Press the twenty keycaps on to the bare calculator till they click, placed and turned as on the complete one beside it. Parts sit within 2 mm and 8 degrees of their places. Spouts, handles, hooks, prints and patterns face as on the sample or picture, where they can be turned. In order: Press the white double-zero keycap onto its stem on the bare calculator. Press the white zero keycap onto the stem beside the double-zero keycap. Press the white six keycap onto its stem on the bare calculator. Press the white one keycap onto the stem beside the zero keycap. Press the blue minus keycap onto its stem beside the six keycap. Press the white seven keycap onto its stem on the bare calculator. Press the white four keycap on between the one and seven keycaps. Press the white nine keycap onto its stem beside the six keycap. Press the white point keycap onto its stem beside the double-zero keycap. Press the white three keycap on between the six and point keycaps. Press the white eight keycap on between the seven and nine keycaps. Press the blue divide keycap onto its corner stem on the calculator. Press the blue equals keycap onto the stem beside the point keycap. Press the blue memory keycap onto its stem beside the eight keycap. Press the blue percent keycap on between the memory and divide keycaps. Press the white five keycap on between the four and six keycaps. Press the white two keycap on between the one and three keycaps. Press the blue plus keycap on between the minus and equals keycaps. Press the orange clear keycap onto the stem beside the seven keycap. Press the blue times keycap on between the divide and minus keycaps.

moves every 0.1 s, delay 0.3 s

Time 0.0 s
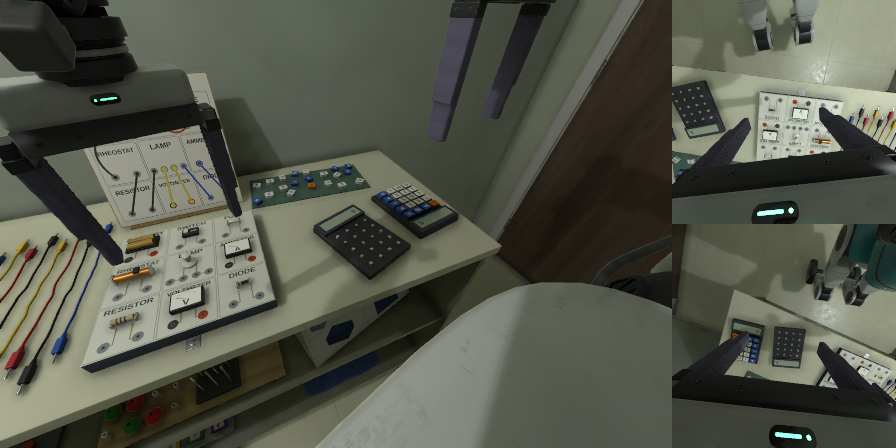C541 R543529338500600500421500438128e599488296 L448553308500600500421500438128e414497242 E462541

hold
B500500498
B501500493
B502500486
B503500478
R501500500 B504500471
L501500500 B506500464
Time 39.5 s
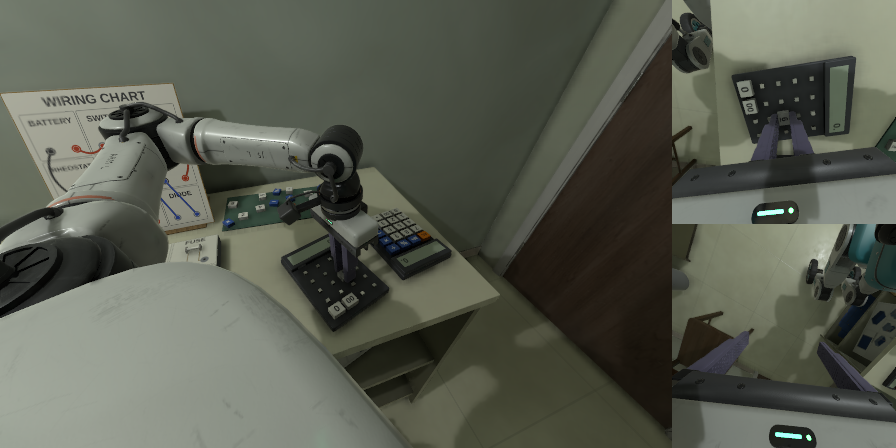C540 R609529191500600500434500575128e569488133 L502601332506600505440500580020e424535343 E549540

hold
L500498500
L500494500
L499489504500498500500
L497485512500495500500
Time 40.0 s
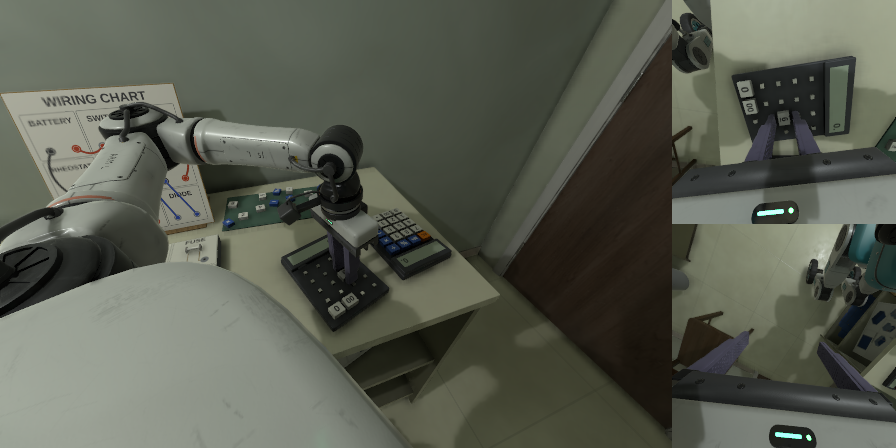C540 R609529191500600500434500575128e569488133 L502601332506600505440500580031e424535343 E549540

L493486522500491500500
L489489532499487501500
L487492539499484501500
L487495543499483501500
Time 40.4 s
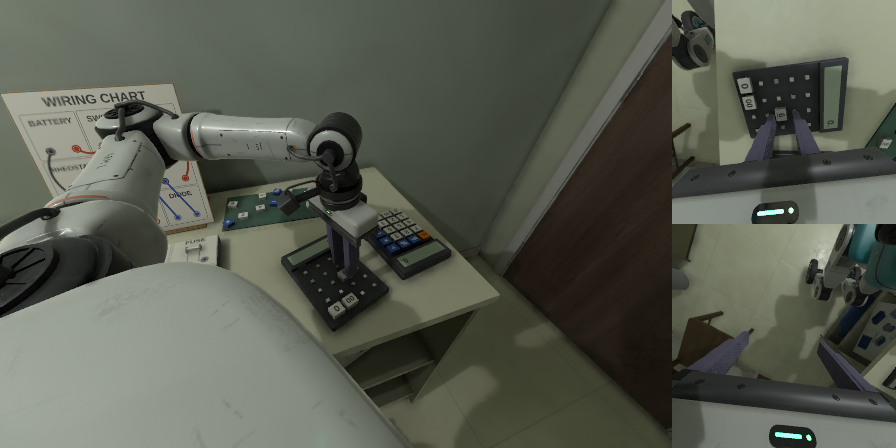C540 R609529191500600500434500575128e569488133 L501596336506600505436500576031e422534342 E549540

L486497544500482501500
L486498544500482501500
L486499544500482501500
L486500543499482501500
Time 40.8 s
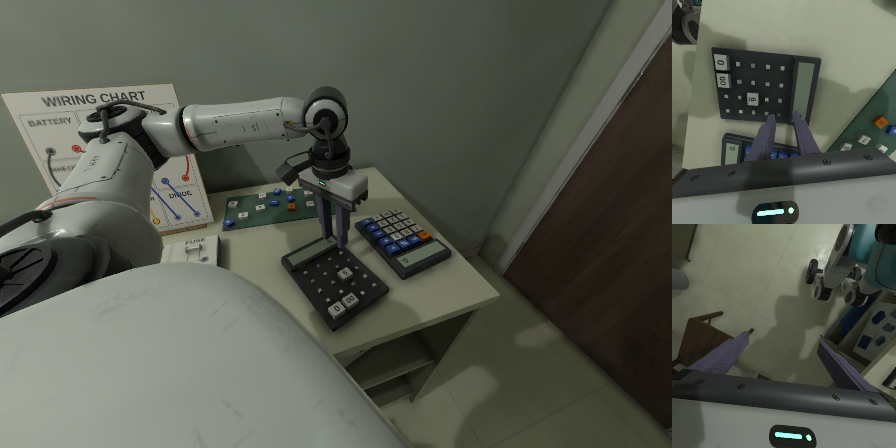C540 R609529191500600500434500575128e569488133 L496593351504600504421501561031e419534341 E549540

L486501543499482500500
L486502544500483500500
L486502544500483501500e511495504
L486503544500482501500
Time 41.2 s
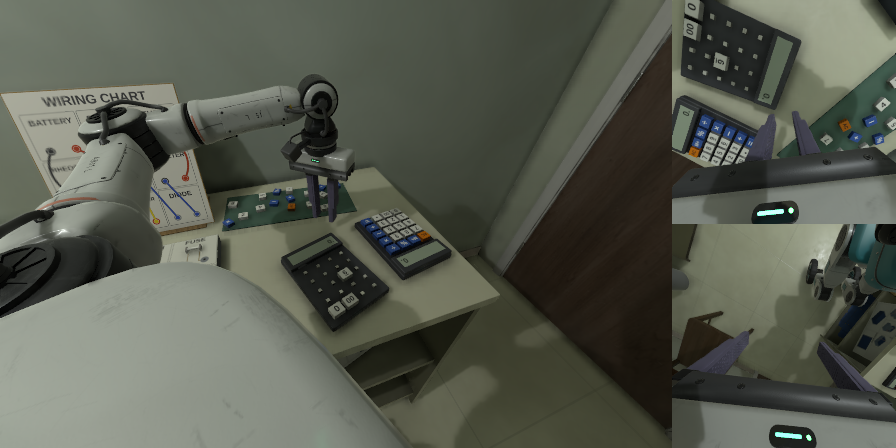C540 R609529191500600500434500575128e569488133 L490592371502600503407500536031e419535341 E549540

L486504544500482500500
L486507544500482500500
L487508542500483500500
L489510538500485500500
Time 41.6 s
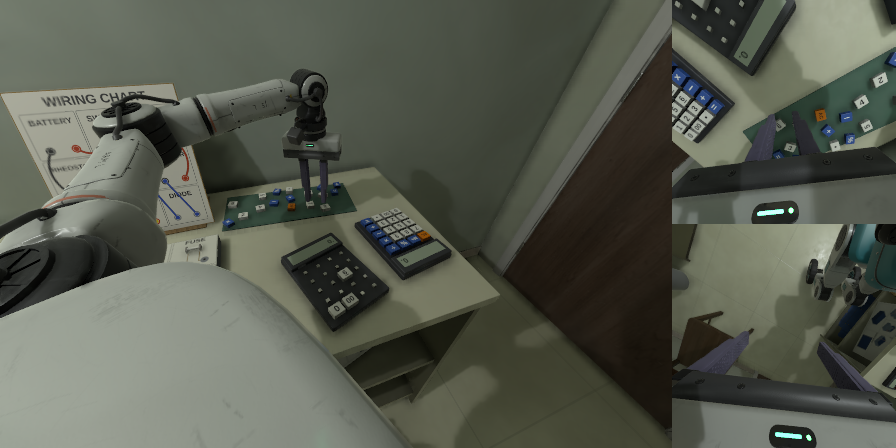C540 R609529191500600500434500575128e569488133 L483593390500600502400500510031e424534343 E549540

L491512531501488500500
L495512520501492501500
L498510511501496501500
L500505505
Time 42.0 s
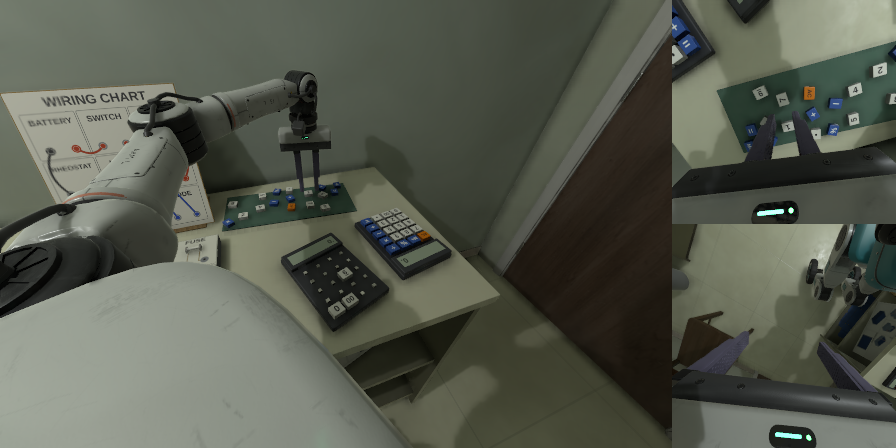C540 R609529191500600500434500575128e569488133 L477596408501600499401500483031e434534347 E549540

hold
L500500500
hold
L500502500
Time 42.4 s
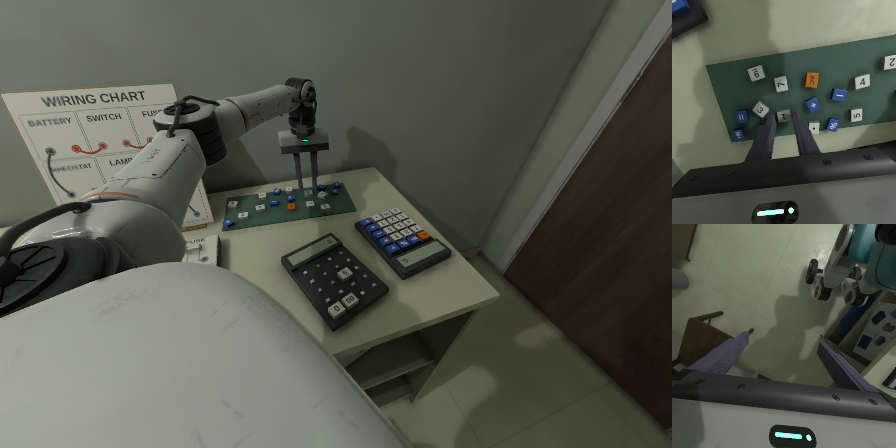C540 R609529191500600500434500575128e569488133 L475601414500600500403500476031e440535348 E549540

L500505501
L500508501
L500508500
L500506500
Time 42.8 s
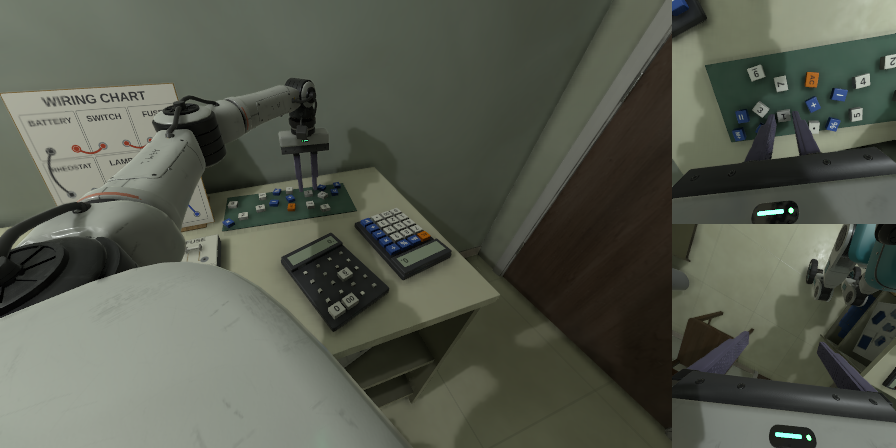C540 R609529191500600500434500575128e569488133 L475601414500600500403500476031e440535348 E549540

L500503500
hold
hold
L500500500500500500469
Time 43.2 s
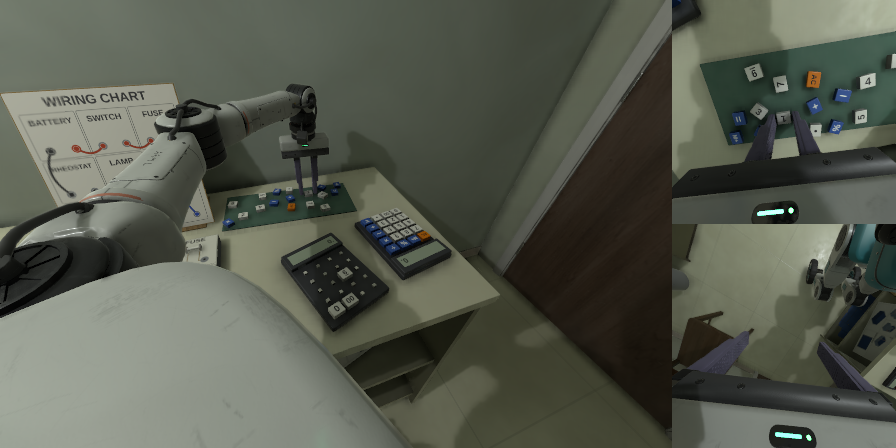C540 R609529191500600500434500575128e569488133 L475604414500600500403500476031e440536348 E549540

hold
hold
hold
L500497500
L500491500
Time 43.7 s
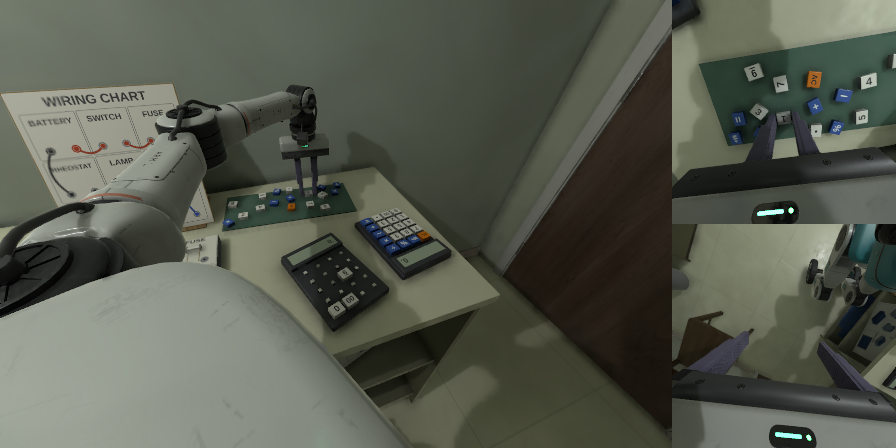C540 R609529191500600500434500575128e569488133 L475604414500600500403500476025e440536348 E549540

L501486496
L502484487500499500500
L504484475500497499500
L507486462499495499500
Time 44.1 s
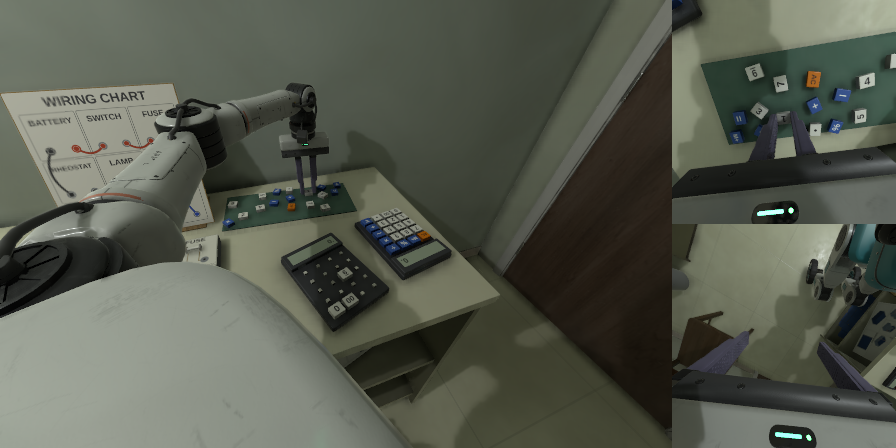C540 R609529191500600500434500575128e569488133 L475602414500600500403500476024e439535348 E549540

L509489453499494500500
L509492449499494500500
L510493448499494500500
L510495447498494500500
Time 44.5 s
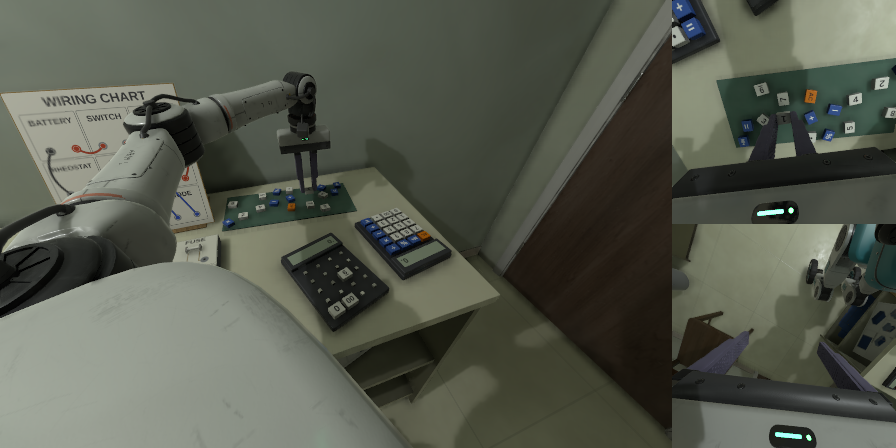C540 R609529191500600500434500575128e570488133 L477596404500600501404501472024e430534345 E549540

L510497446498494500500
L510497446498493500500
L510498447499493500500
L510500447499494499500
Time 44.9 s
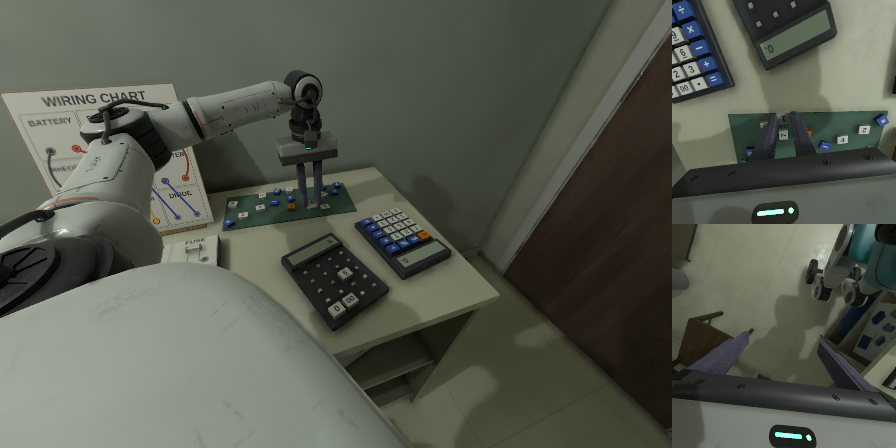C540 R609529191500600500434500575128e569488133 L482592381500600502407500463024e418535341 E549540

L510500447498494499500
L510501447498494500500
L511503447498493500500
L511504446499493500500e509495505
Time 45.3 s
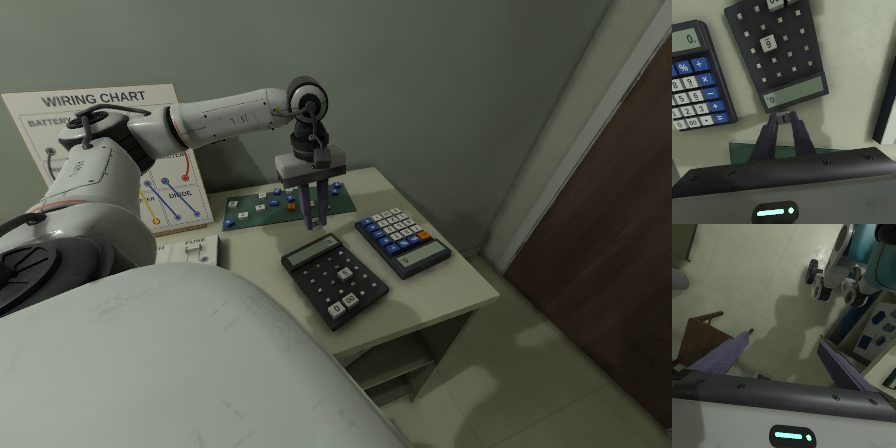C540 R609529191500600500434500575128e569488133 L486592358500600502411501454024e414536338 E549540

L510506449499494500500e513493506
L509508455499495500500e516495508
L507509464498496500500e516498507
L505510476498497500500e511502506
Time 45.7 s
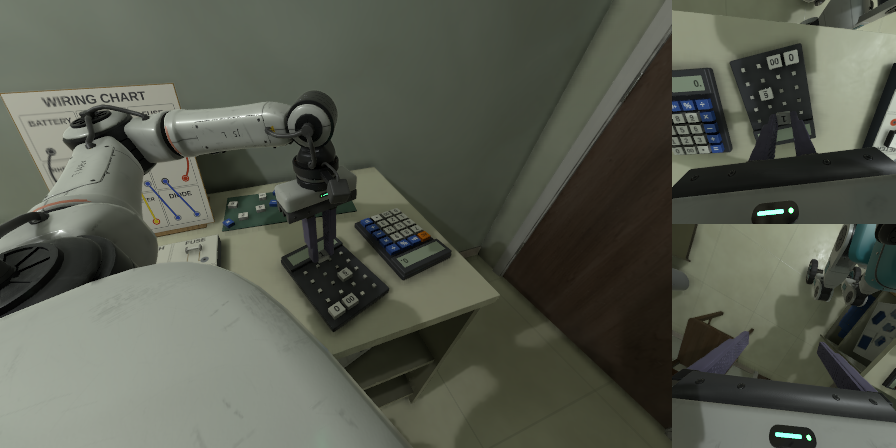C540 R609530191500600500434500575128e570489132 L490593334500600501416501445024e416535339 E549540

L503509487e507502503
L501506494
hold
hold
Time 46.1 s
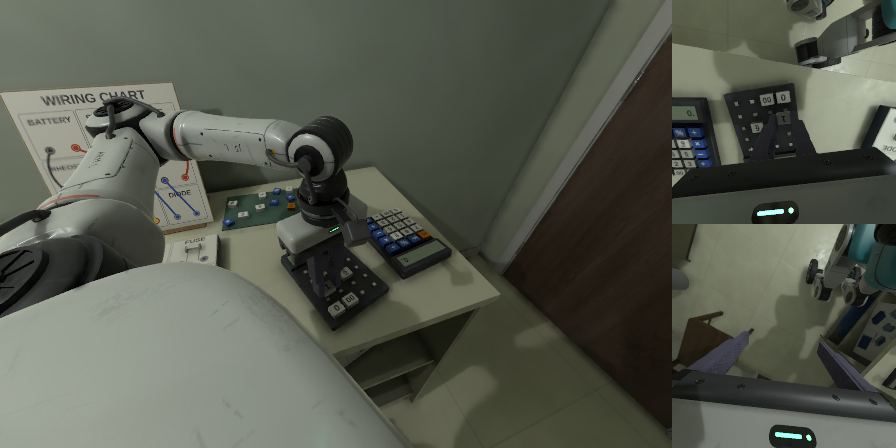C540 R609529191500600500434500575128e569488133 L493597318500600500420500440024e423534343 E549540

L500503501
L500506501
L500507501
L500507500
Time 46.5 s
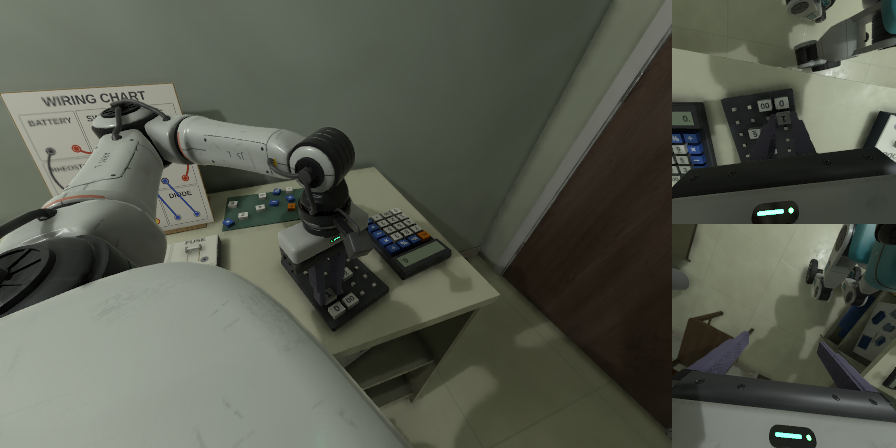C540 R609529191500600500434500575128e569488133 L494598317500600500420500440024e423534343 E549540

L500508500
L500509500
L500511500
L500512500
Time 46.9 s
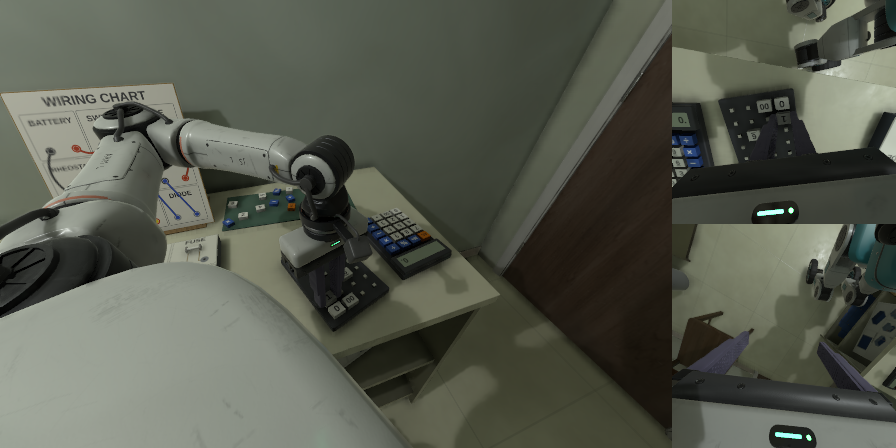C540 R609529191500600500434500575128e569488133 L494601317500600500420500440024e423535343 E549540

L500507500
L500503500
L500502500
hold
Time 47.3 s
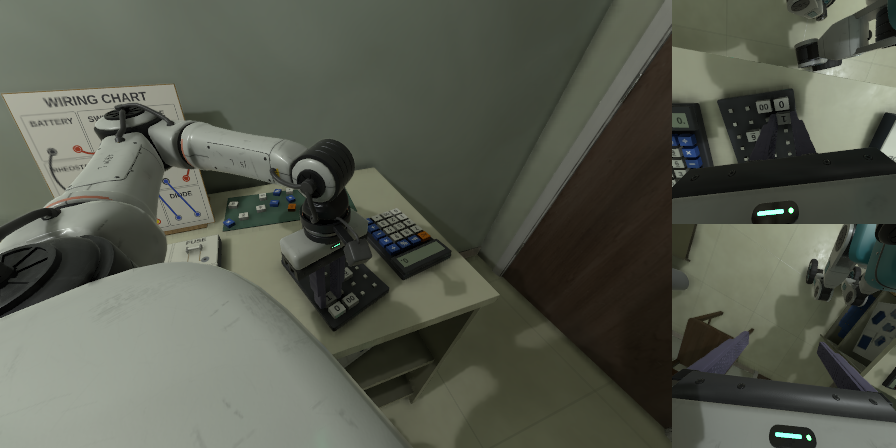C540 R609529191500600500434500575128e570488133 L494601318500600500420500440024e423535343 E549540

hold
L500500500
hold
hold
hold
L500500500500500500510
L500500500500500500506
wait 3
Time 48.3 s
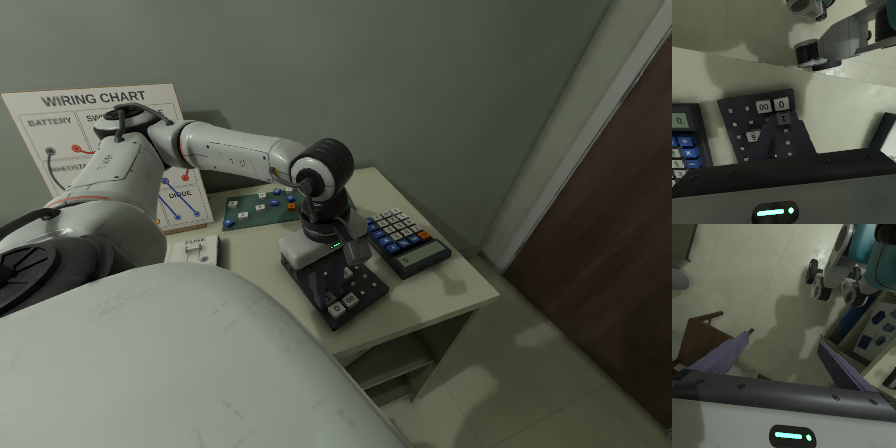C540 R609529191500600500434500575128e569488133 L493601317500600500420500440024e423535343 E549540

hold
hold
L500496500
L500491501
L497487507500498500500
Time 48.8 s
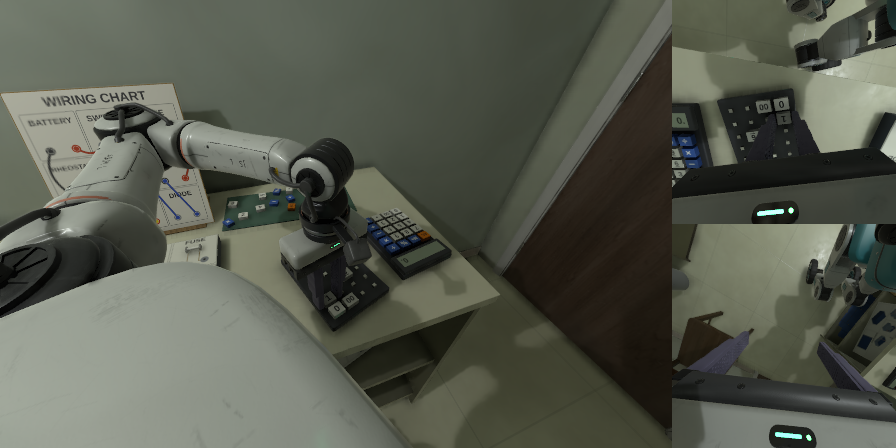C540 R609529191500600500434500575128e569488133 L493601317500600500420500440030e423535343 E549540

L492486516500495500500
L486488527500491500500
L481490537500489500500
L478493543500487500500
